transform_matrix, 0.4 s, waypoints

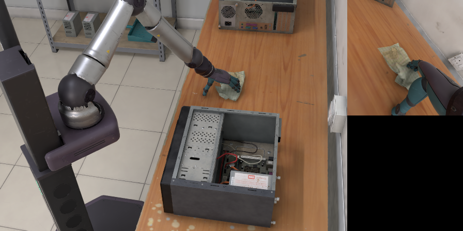R 655 49 8, 0 0 -100, 95 -32 0, 96, tips 15 -20 119, 21 115 119, 4 119 119, -13 116 116, -28 109 99. Camera -205 -1105 1252, 35 63 -69, 84 -53 -7
matrix: 0.316 0.949 -0.002 0.655 0.949 -0.316 -0.004 0.049 -0.005 -0.001 -1.000 0.008; gripper: 0.096; thumb: 0.015 -0.020 0.119; index: 0.021 0.115 0.119; middle: 0.004 0.119 0.119; ring: -0.013 0.116 0.116; little: -0.028 0.109 0.099

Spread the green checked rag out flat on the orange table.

matrix: 0.319 0.948 0.001 0.646 0.948 -0.319 -0.002 0.052 -0.001 0.001 -1.000 0.002; thumb: 0.019 -0.029 0.114; index: 0.022 0.124 0.112; middle: 0.004 0.125 0.112; ring: -0.013 0.124 0.110; little: -0.029 0.119 0.090
